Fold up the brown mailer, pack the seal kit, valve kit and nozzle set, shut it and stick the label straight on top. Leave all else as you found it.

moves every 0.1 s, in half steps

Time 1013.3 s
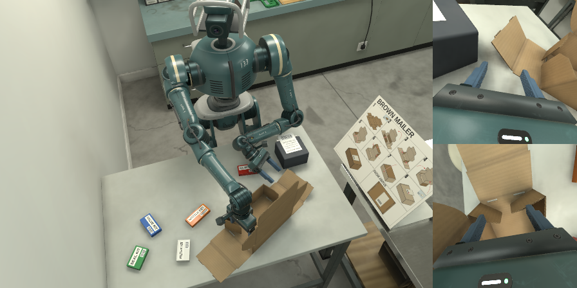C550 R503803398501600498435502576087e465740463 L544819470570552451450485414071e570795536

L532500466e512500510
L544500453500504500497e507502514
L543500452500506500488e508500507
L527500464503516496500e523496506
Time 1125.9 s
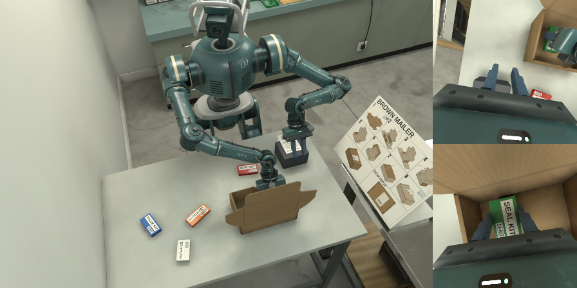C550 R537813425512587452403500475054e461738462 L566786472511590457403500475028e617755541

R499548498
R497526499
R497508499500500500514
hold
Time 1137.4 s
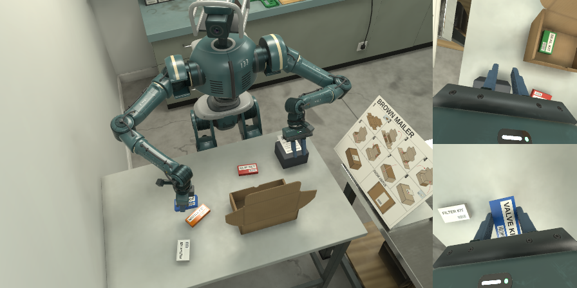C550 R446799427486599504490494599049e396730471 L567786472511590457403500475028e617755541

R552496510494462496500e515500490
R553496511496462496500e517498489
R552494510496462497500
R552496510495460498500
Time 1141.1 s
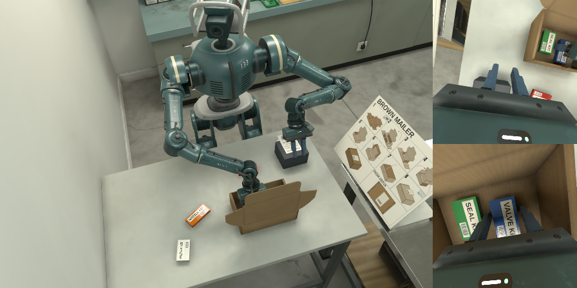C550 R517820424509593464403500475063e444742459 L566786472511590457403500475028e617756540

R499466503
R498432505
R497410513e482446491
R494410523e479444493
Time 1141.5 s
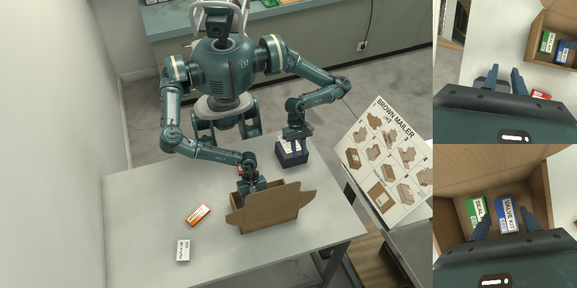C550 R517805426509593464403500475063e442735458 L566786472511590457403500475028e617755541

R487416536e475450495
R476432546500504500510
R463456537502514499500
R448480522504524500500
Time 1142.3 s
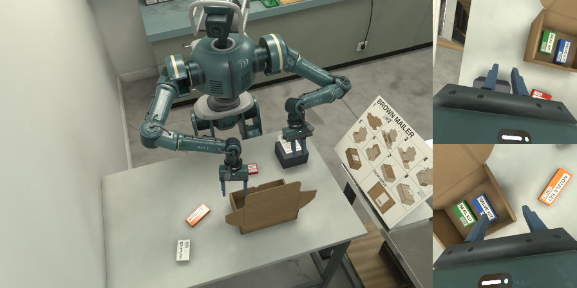C550 R495794432498594466400501508073e425727459 L566786472511590457403500475028e617755541

R427516485501538502500
R425516484501538502500e458498510
R425514484501538502500
R427514483501538502500
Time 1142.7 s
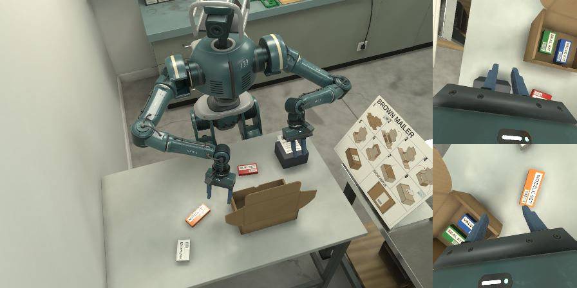C550 R480798429488594469406500535073e416728461 L567786472511590457403500475028e617755541

R426516486498538501500
R426516486496538502500
R427514485496536502500
R429516484497536504500
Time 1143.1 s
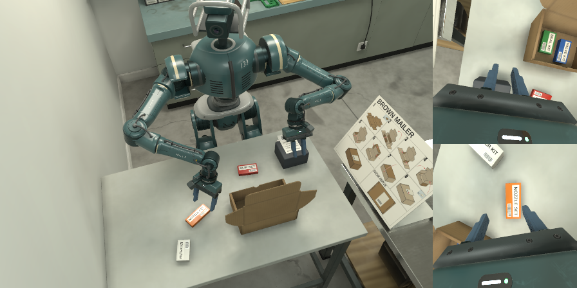C550 R464801426479593471420500560073e408730464 L566786472511590457403500475028e617755541

R437514487497532504500
R448510490496526502500
R470506495498516501500
R490502498
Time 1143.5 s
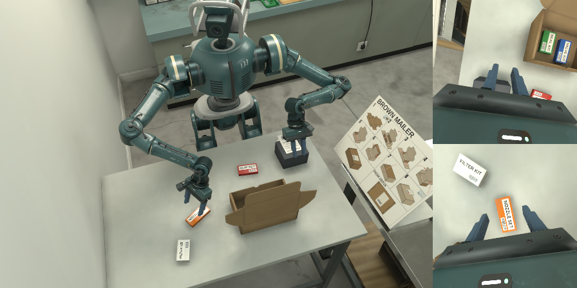C550 R455803424473593474431500572073e404731466 L566786472511590457403500475028e617755541

hold
hold
hold
R501528497500498500500
R501554497
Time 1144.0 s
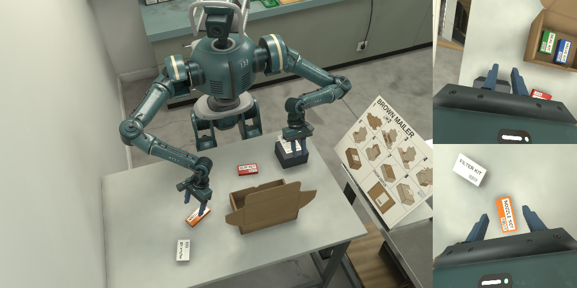C550 R455805424473593474430500572073e404732466 L567786472511590457403500475028e617755541

R500566500e514526497
R500562500e514522497 Le497504499
R500552500e513522498
R502538499e508516498
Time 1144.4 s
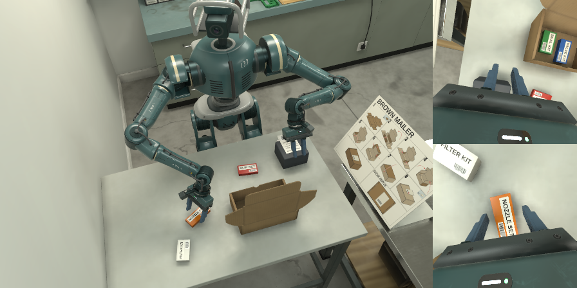C550 R455817423473593474430500572073e407737465 L567786472511590457403500475028e617756541

R500520500
hold
hold
R500500500500500500497
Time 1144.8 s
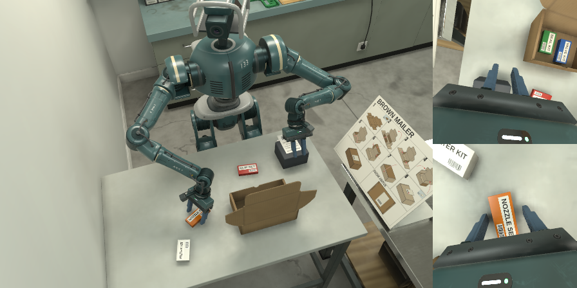C550 R455821423473593474430500571073e408738465 L566786472511590457403500475028e617756541

hold
R500500500500500500497
R500500500500500500497
R500500500500500500497
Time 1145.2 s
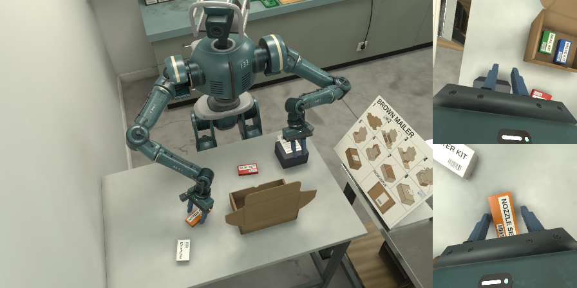C550 R455821423473593474430500571067e408738465 L566786472511590457403500475028e617756541

R500500500500500500497
R500500500500500500497
R500500500500500500497
R500500500500500500497
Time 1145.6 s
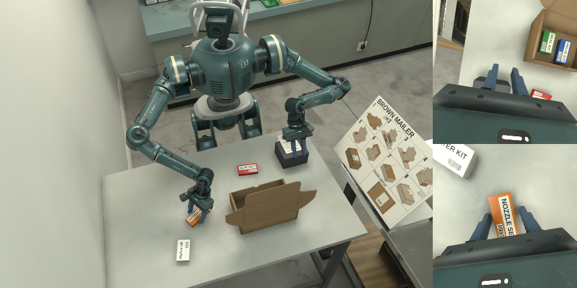C550 R455821423473593474430500571061e408738465 L566786472511590457403500475028e617756541

R500500500500500500497
R500500500500500500497
R500500500500500500497
R500500500500500500497
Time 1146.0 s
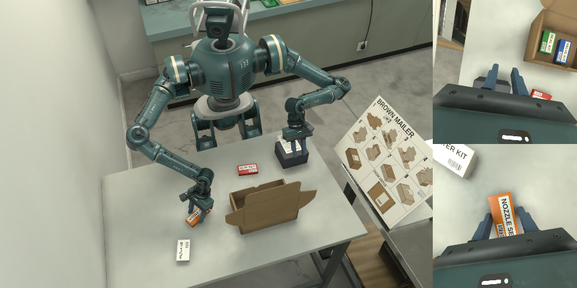C550 R455821423473593474430500571055e408738465 L566786472511590457403500475028e617756541

R500500500500500500497
R500500500500500500497
R500500500500500500497
R500500500500500500497
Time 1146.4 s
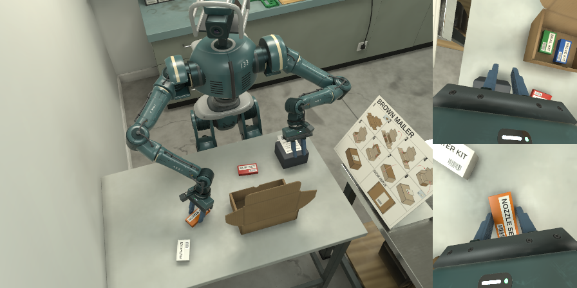C550 R455821423473593474430500571049e408738465 L566786472511590457403500475028e617756541

R500500500500500500497
R500500500500500500497
R500500500500500500497
R500500500500500500497
R500500500500500500497
R500500500500500500497
R500500500500500500497
R500500500500500500497
hold
R500500500500500500497
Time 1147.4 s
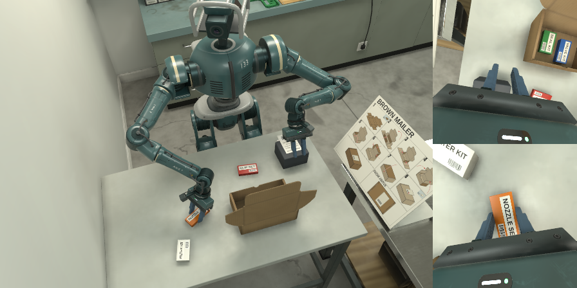C550 R455821423473593474430500571044e408738465 L567786472511590457403500475028e617756541

R500494500
R502466499
R504436500500498500500
R516424505500492500500
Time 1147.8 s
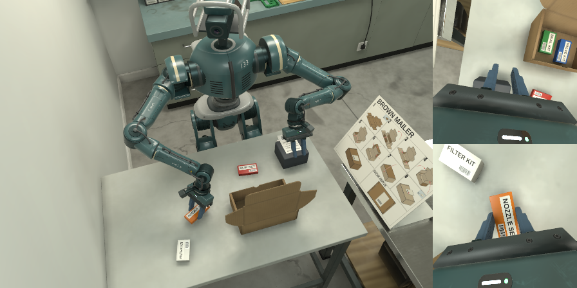C550 R456812423474593474429500571044e406735465 L566786472511590457403500475028e617756541

R531430509502484499500
R552446514504474498500
R565462519504466498500
R572474522504462498500
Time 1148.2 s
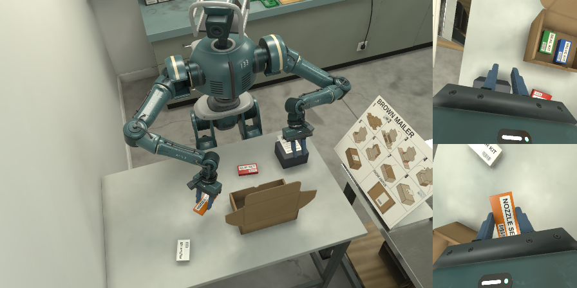C550 R467801427480594471416500554044e408731464 L567786472511590457403500475028e617756541

R573476521504462498500e531486486
R576482522504462498500e538488486
R576486522502462499500e542492486
R574488523499462498500e538494487
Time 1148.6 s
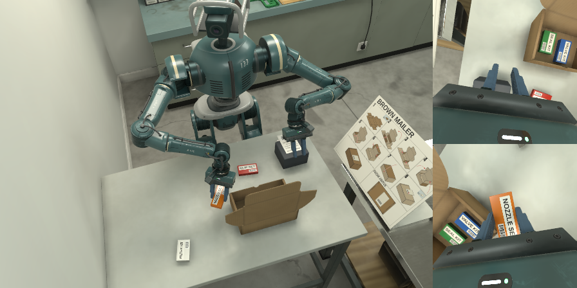C550 R483797432490594468404500529044e416728461 L567786472511590457403500475028e617756541

R573488521499462498500e539494489
R576486518499460498500
R578486512499460498500
R580488502497462499500
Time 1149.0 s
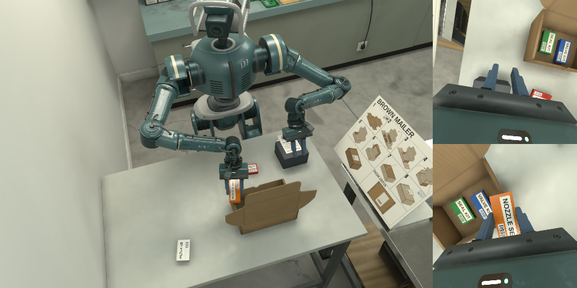C550 R500795435501594466400501500044e425727459 L566786472511590457403500475028e617756541

R580488493496464500500
R573494481496466500500
R565506469496470500500
R547534460497482499500
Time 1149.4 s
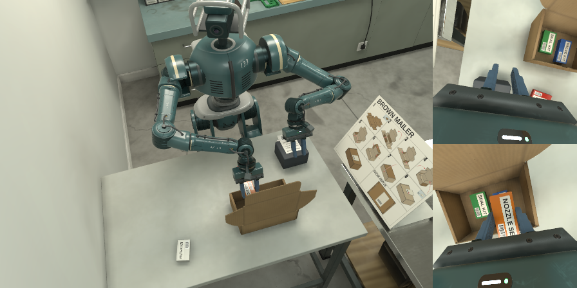C550 R513794431508593464402500478044e436728457 L567786472511590457403500475028e617756541

R529558456
R512574467
R504578482e522536504
R501568493
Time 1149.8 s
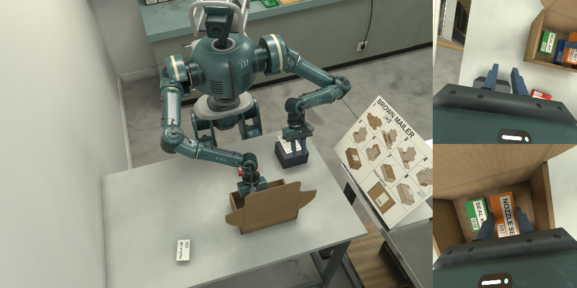C550 R517808424509593464403500476044e443735458 L566786472511590457403500475028e617756541

R501550497
R499526498
R498510501500498500514
hold
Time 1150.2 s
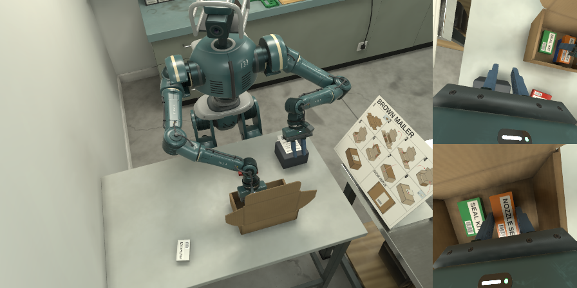C550 R518815424509593464403500475050e444739459 L566786472511590457403500475028e617756541

hold
hold
hold
hold
R499466503 L504494491502484513526
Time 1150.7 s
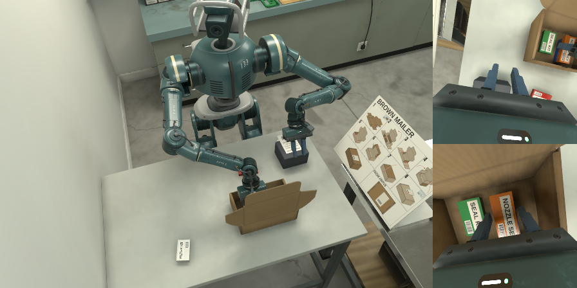C550 R517815424509593464403500475058e444739459 L567786472511590458403499474028e617756541

R497432508 L509490482505468527500
R493414521 L510486475505456536500
R489416537500502500500 L511484472505452540500
R482424545504506498500 L512482470504450543500
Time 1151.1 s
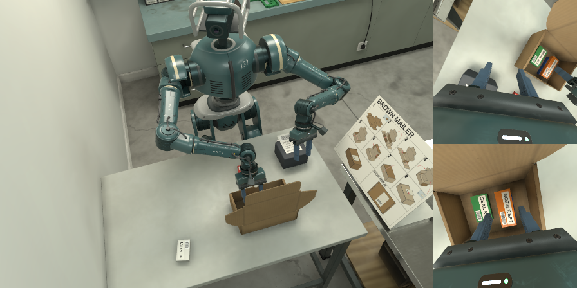C550 R516797430510593464403501476058e439730458 L569783466499593463421477444054e616757540

R478440545509512495500 L512482471504450543500
R473460531519530488500 L512484470506450542500
R470472515527546482497e459492503 L511482465506450542500
R466480504532554479500 L512482458510450542500
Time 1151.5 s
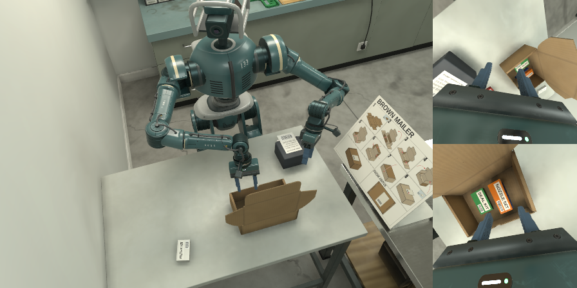C550 R511789435511596473401510496055e431727458 L571780460485592464452461421054e615759539

R468480498533556477497 L513480451514450540500
R470482497533556477500 L511480443520450539500
R469482496533554477497 L510480436523452537500
R469482496533554477500 L511480434523452537500
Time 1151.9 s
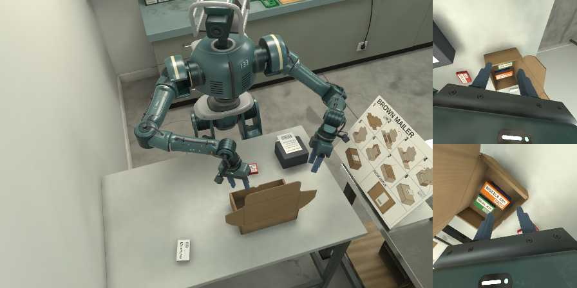C550 R504785435520597490411523539049e421729460 L574775448471590468495466406054e610759529

R470480495533554477497 L513480433523452537500
R470480495531554478500 L513480433523452537500
R470480495531554478497e449502519 L512480436522456536500
R470480495533554477500 L511482445520462530500
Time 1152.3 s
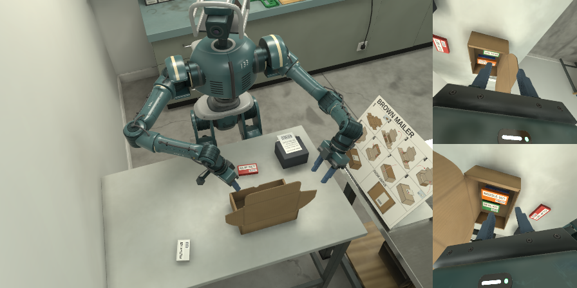C550 R496780434538593503443521579043e410731463 L576771432455585472539490408054e604756517

R471476492533554477497 L508486458513470522500
R471478492533554477500 L503492476506482512500
R471478492531554478497 L502498490
R470478490531554478500
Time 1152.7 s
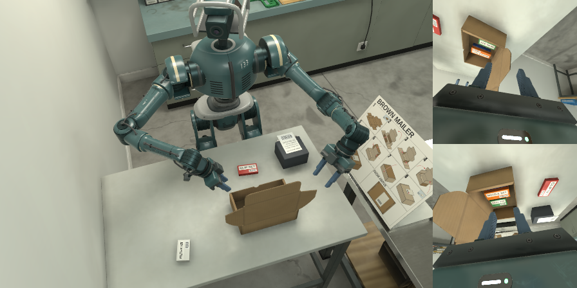C550 R490775432555583505482506598037e399733469 L577769428452583471549498413054e601754513

R471478488533554477500
R471476488533554477500
R471476488531554478500e454496537
R472478485531554478500e461492533
